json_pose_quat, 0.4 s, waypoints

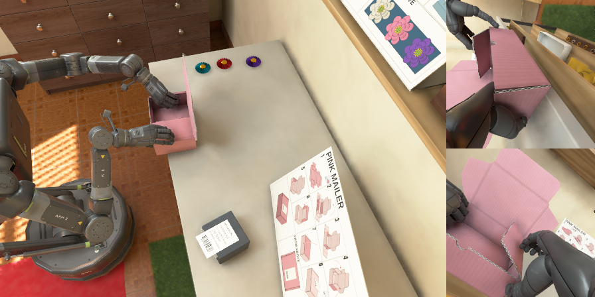R 530 -91 883, 46 3 -89, 89 -9 45, 73, tips 15 2 124, 19 90 125, 4 90 125, -12 90 122, -27 91 108. L 630 118 823, 70 -3 -71, 4 100 0, 4, tips 13 -38 123, 21 -56 124, 3 -58 124, -13 -59 121, -28 -60 109. Base. Camera 515 -781 1878, 19 49 -85, 94 -35 1
{"right": {"position": [0.530, -0.091, 0.883], "rotation": [0.150, 0.714, 0.659, 0.183], "gripper": 0.073, "thumb": [0.015, 0.002, 0.124], "index": [0.019, 0.090, 0.125], "middle": [0.004, 0.090, 0.125], "ring": [-0.012, 0.090, 0.122], "little": [-0.027, 0.091, 0.108]}, "left": {"position": [0.630, 0.118, 0.823], "rotation": [0.378, 0.020, 0.925, -0.007], "gripper": 0.004, "thumb": [0.013, -0.038, 0.123], "index": [0.021, -0.056, 0.124], "middle": [0.003, -0.058, 0.124], "ring": [-0.013, -0.059, 0.121], "little": [-0.028, -0.060, 0.109]}, "base": [0.000, 0.000, 0.000]}

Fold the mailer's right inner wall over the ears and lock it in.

{"right": {"position": [0.534, -0.080, 0.875], "rotation": [0.172, 0.678, 0.713, 0.044], "gripper": 0.057, "thumb": [0.015, 0.007, 0.124], "index": [0.022, 0.088, 0.125], "middle": [0.004, 0.089, 0.125], "ring": [-0.012, 0.091, 0.122], "little": [-0.027, 0.090, 0.108]}, "left": {"position": [0.630, 0.116, 0.803], "rotation": [0.381, 0.025, 0.924, -0.009], "gripper": 0.000, "thumb": [0.019, -0.067, 0.109], "index": [0.020, -0.043, 0.118], "middle": [0.004, -0.052, 0.122], "ring": [-0.012, -0.057, 0.120], "little": [-0.028, -0.059, 0.108]}}
